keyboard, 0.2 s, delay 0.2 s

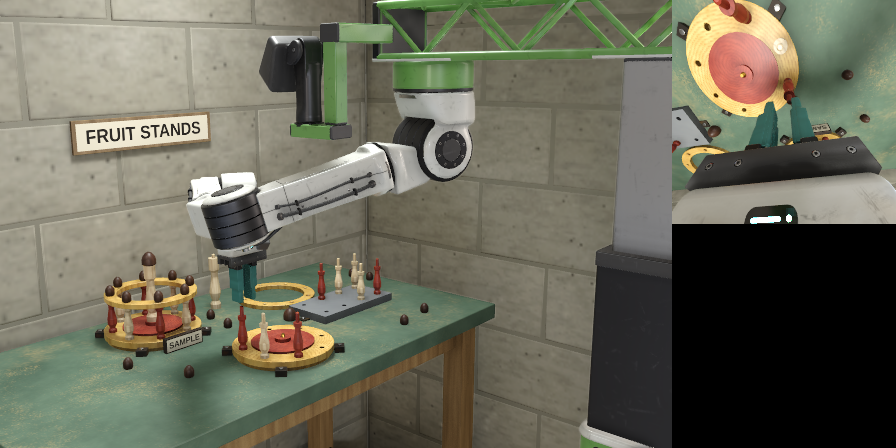R -203 481 1533, 0 100 0, -69 0 -73, 22. Base. Camera 625, 0 21 98, 100 1 0

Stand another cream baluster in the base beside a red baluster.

> d28 r6 w37 z3
